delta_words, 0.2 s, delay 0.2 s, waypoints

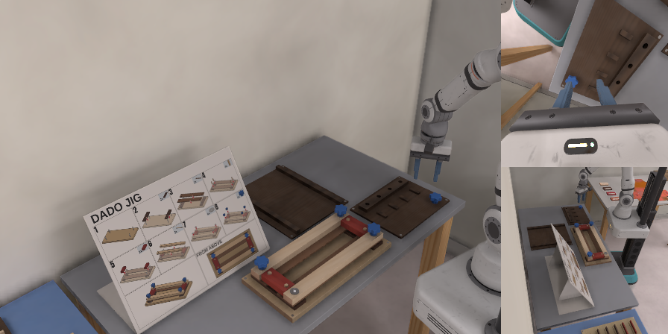R 496 951 1372, 0 100 0, -96 0 30, 46. Base. Camera 1922, -2 55 84, 100 4 0

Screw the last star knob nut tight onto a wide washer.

R right 46 down 44 away 16 ccw 14 B500500500
